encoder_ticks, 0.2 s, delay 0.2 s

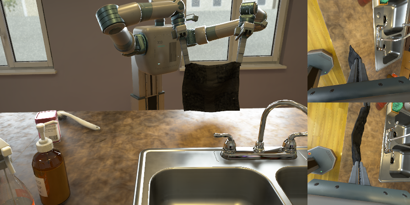R joints 117 39 -84 131 -78 93 38, 480 -145 1287, 33 2 -94, 77 -58 26, 4. L joints 106 35 -83 102 -77 75 -60, 626 57 1287, 21 -41 -89, 73 -54 42, 3. Torso joints 819. Camera 1354 -935 1541, -77 52 -37, 57 82 -3
3382,2495,1090,3537,1156,3108,2476,4,3252,2448,1100,3213,1172,2901,1370,3,819

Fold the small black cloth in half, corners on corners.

3372,2502,1085,3538,1143,3105,2467,6,3244,2442,1097,3204,1164,2894,1366,0,819
